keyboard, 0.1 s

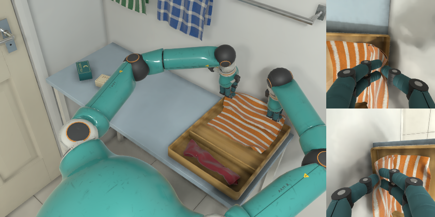R 419 822 860, 27 91 31, -60 41 -68, 0, tips 0 -12 145, 12 5 146, -12 4 147. L 273 822 987, 28 91 31, 60 -42 68, 0, tips 0 10 145, 12 -6 146, -12 -6 146. Base. Camera 966, 1 68 73, 100 -1 0

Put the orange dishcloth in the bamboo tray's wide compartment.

R> d2 f4 w3 L> d2 f3 w3
